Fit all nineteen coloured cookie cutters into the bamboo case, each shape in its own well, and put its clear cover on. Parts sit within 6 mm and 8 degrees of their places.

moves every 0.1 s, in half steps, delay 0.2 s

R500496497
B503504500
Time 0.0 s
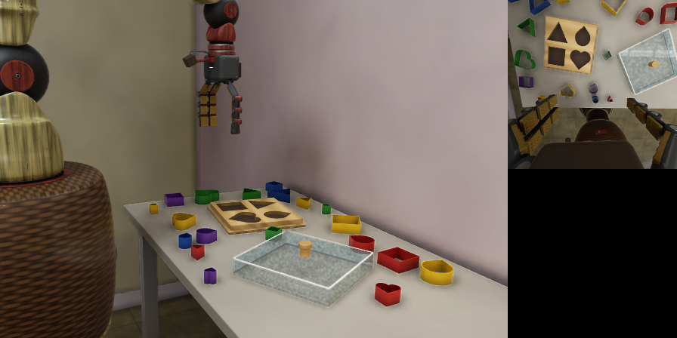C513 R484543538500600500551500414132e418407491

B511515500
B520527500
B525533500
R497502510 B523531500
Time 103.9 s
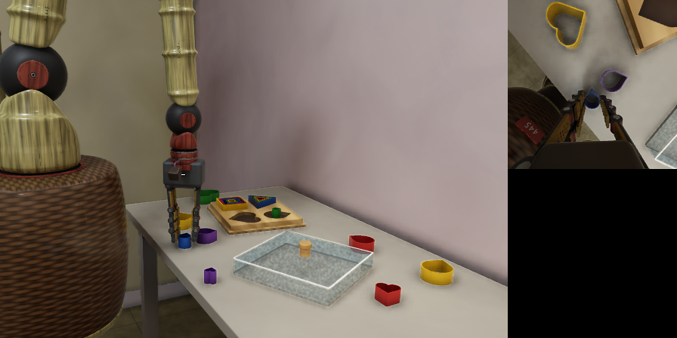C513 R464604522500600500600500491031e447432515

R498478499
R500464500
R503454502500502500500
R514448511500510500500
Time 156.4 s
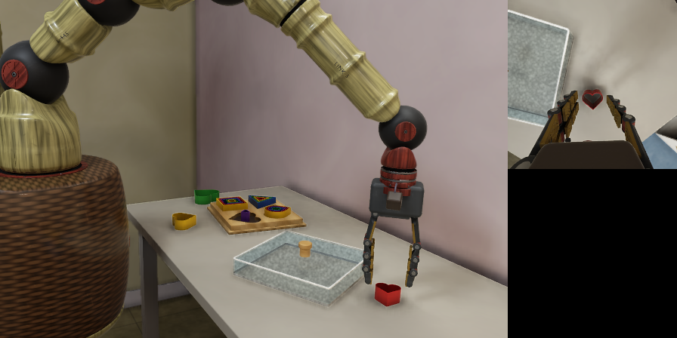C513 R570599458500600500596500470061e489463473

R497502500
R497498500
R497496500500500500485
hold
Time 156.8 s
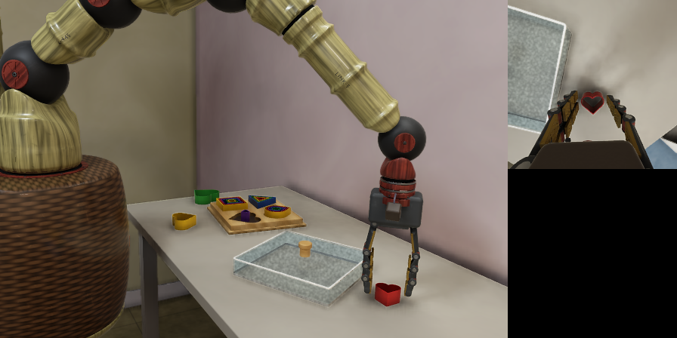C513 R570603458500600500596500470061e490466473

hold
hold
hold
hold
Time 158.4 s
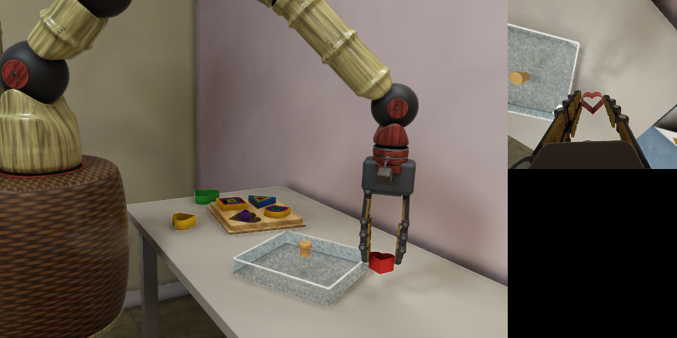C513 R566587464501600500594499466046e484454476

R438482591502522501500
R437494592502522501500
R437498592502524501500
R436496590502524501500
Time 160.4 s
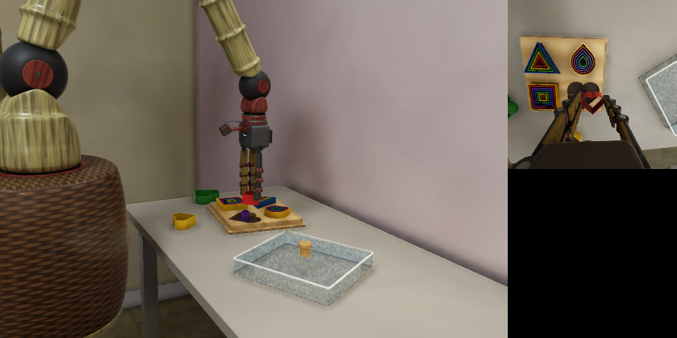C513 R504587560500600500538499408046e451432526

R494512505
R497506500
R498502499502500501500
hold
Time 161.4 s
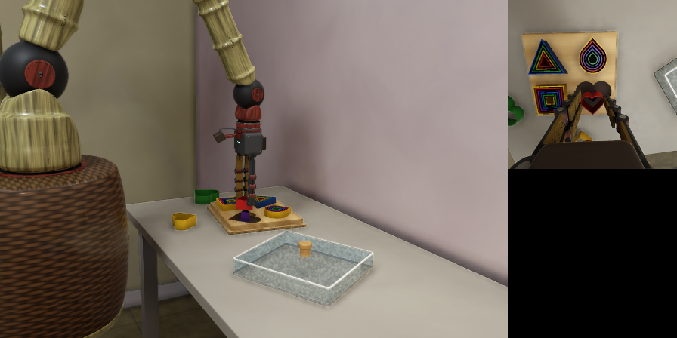C513 R501591564500600501535501406046e452435530

hold
hold
R501502496
R501510496
R499520494
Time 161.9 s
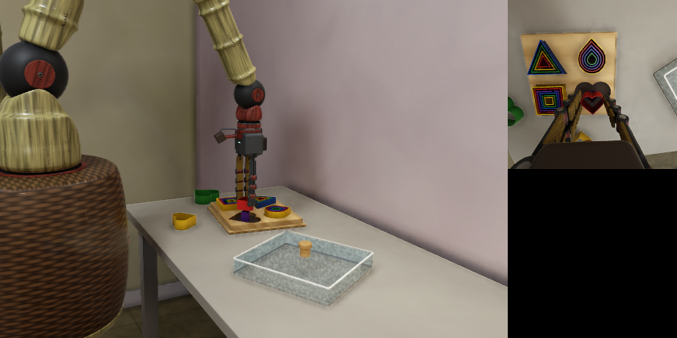C513 R501592564500600501535501406046e452435530

R500526497
R500526497
R498524499
R498516496
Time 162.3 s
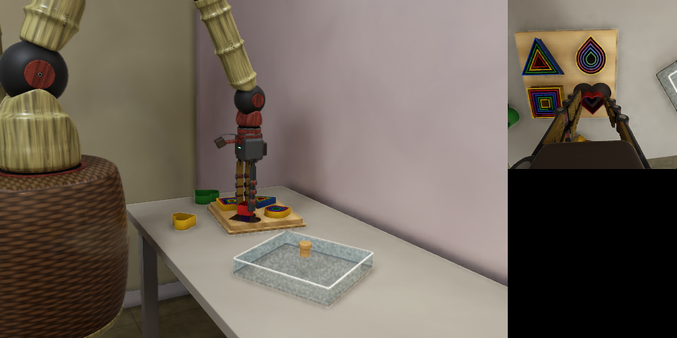C513 R501596563500600501535501406046e454438531

R498508496500500500509
R500502497
hold
hold
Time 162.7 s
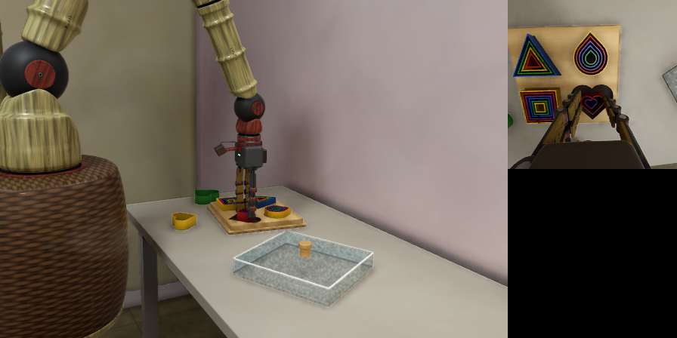C513 R501600563500600501535501406046e456441533

hold
hold
hold
hold
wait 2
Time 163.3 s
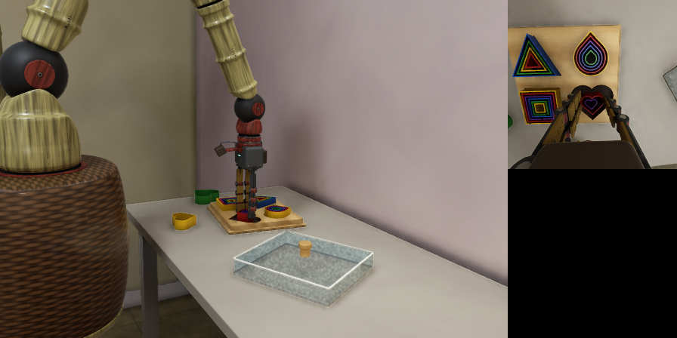C513 R501601563500600501535501406049e456441533

Re512496507
R500490497
R498482496500500500518
R497472498
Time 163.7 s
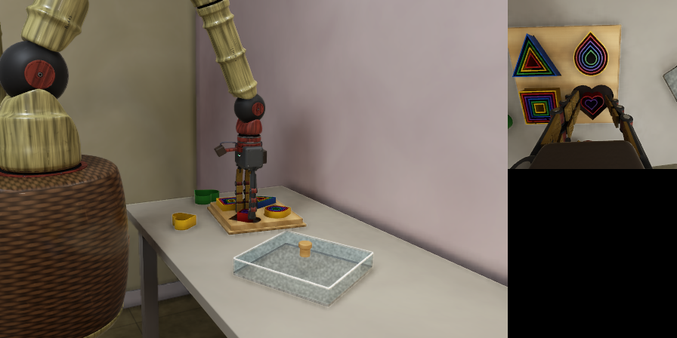C513 R501600563500600501535501406055e456441533

R488468496500496500500
R471466496500486500500
R454470496500476500500
R436480495500468500500
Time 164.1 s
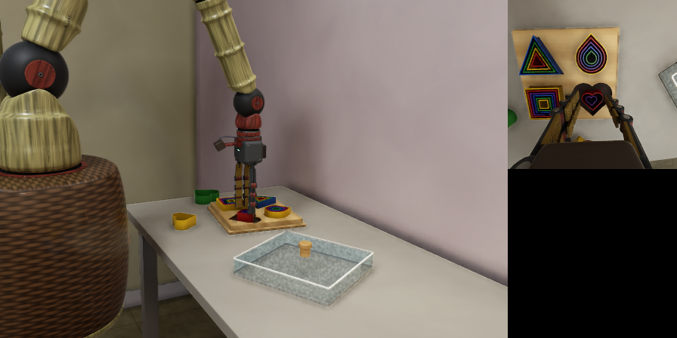C513 R500596563500600500536500407056e454437532

R426490493502464501500
R423494493502462501500
R422496492500460500500
R423498493500460500500
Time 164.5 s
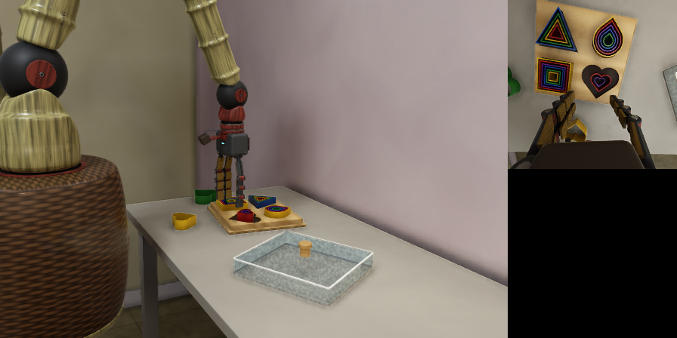C513 R488592563500600501555500417073e446431531

R423500493499460502500
R424504491499462502500
R429508492502464501500
R440512493502470501500
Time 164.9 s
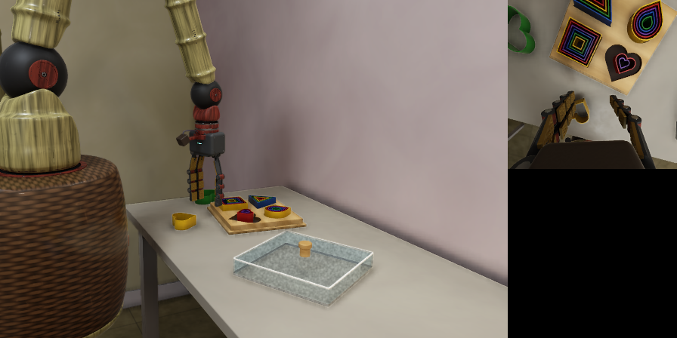C513 R472592562500600500577500436073e438428532

R455514494502478501500
R472512497499486502500
R485508497499492502500
R494504498
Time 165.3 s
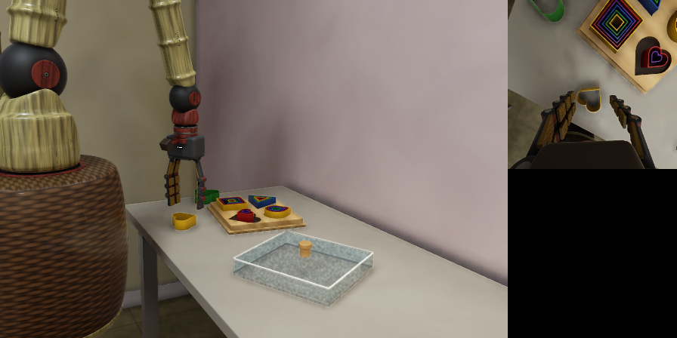C513 R459595561501600501589500455073e433428534

hold
hold
hold
R500506497
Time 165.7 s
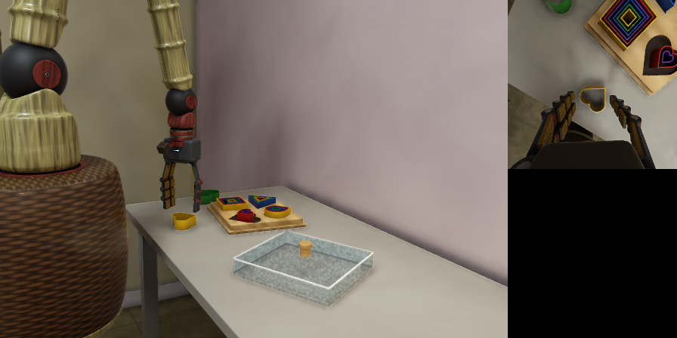C513 R457597561500600500591500458073e433429535

R501514498
R500522497
R500524497
R500522497
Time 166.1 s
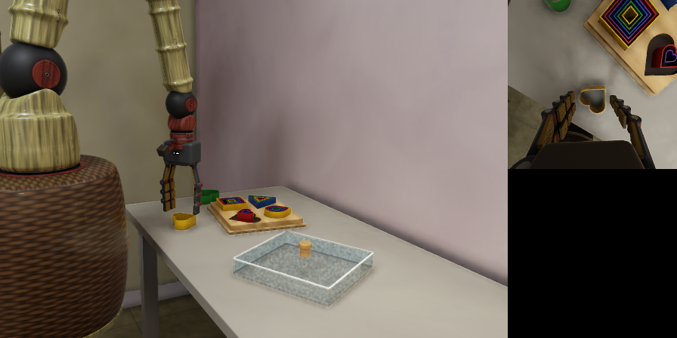C513 R457599561500600500591500458073e434430536

R501514498
R498506496
hold
hold
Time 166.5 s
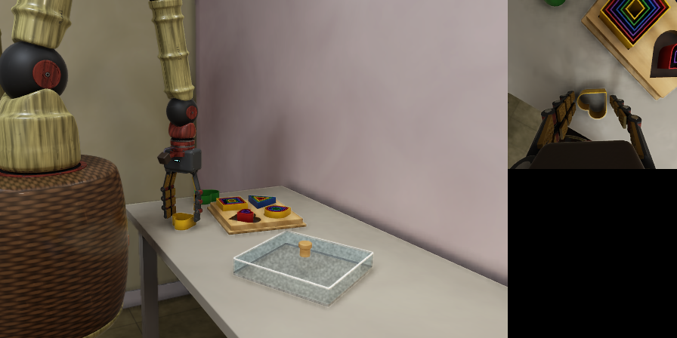C513 R457604561500600500591500458073e437434539

R498496499500500500485
hold
Re511498508
hold
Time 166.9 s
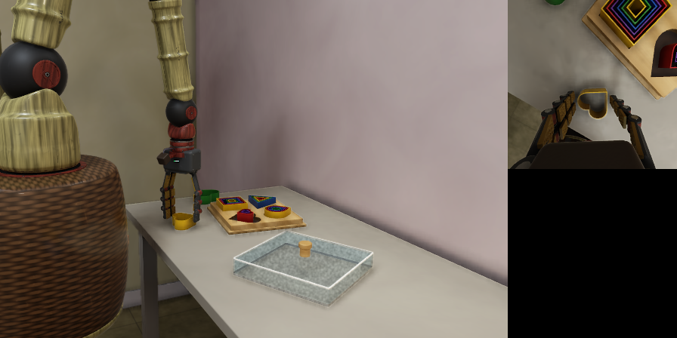C513 R457604561500600500591500458073e437434539

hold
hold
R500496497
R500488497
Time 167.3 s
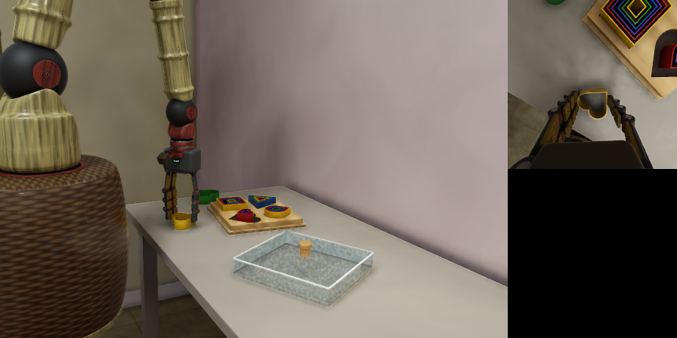C513 R457604561500600500591500458060e437434540

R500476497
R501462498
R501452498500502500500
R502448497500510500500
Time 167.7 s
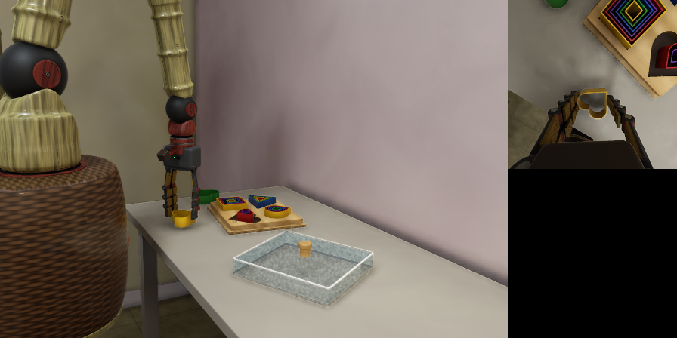C513 R457601561500600500591500458060e436433538

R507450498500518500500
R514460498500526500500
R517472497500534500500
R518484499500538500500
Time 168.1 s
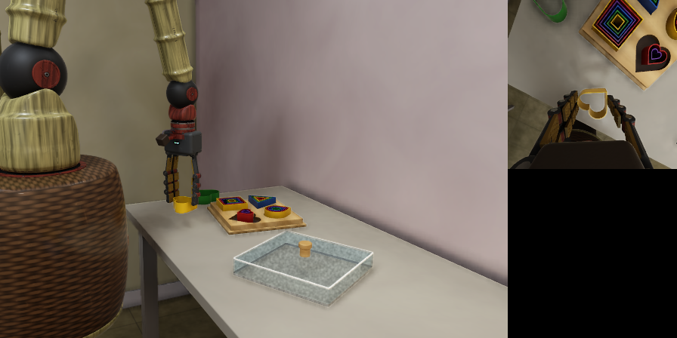C513 R458591561500600500587500450060e431425533

R518494499500538500500
R517498497500538500500
R518498496500540500500
R518496496501540498500
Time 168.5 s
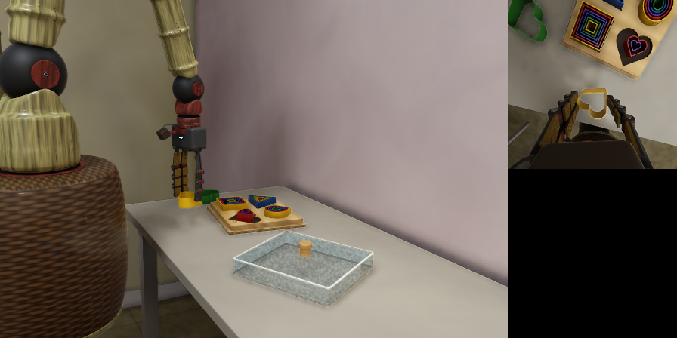C513 R462589561500600500570500428060e431424530

R518496499501538498500
R518496499500538500500
R517498497500538500500
R517498497500538500500
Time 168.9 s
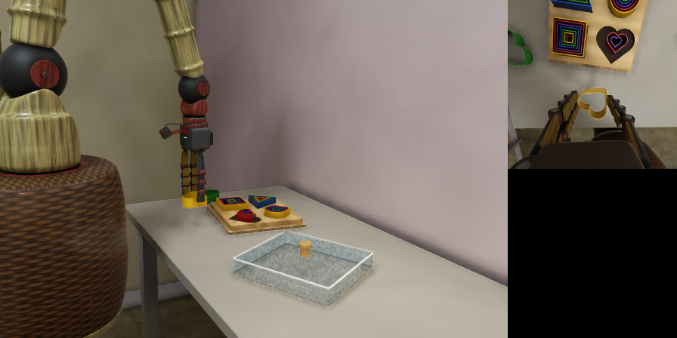C513 R466588561501600501546500411060e433424530

R518498499500538500500
R520496497501540498500
R518496496501540498500
R517496497500538500500
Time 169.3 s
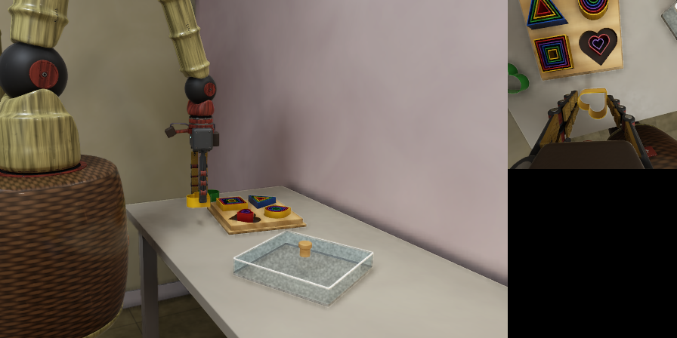C513 R470589561500600500519500402060e435425530

R517496497500538500500
R518496499500538500500
R518498499500538500500
R518498499500540500500
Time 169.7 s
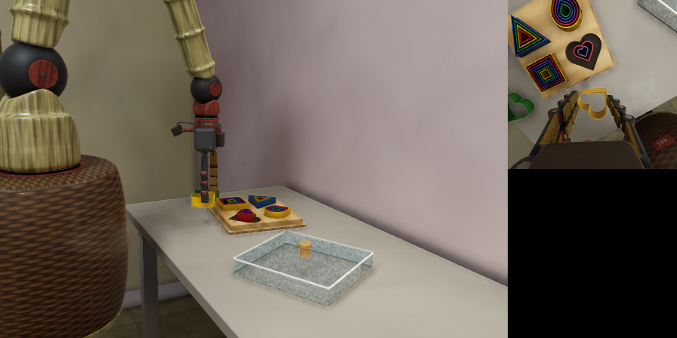C513 R474588561500600501490501400060e437426530

R518498496501540498500
R518496496501538498500
R517496497500538500500
R518496499500538500500
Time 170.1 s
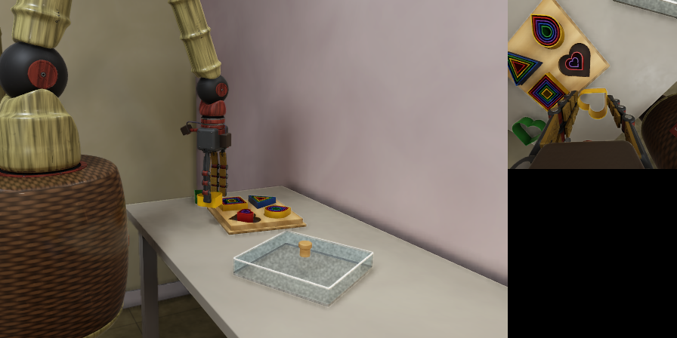C513 R478589561501600501462501408060e439427529

R517498497500538500500
R517498497500538500500
R518496499500540500500
R520496497501540498500
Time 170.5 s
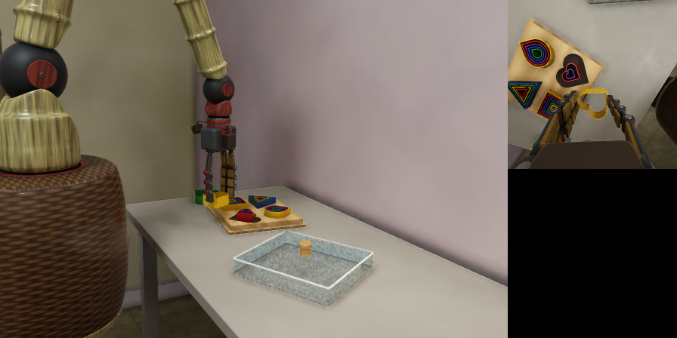C513 R482589561500600500438501422060e441427529

R518496496501538498500
R517496497500538500500
R518496499500538500500
R518498499500538500500
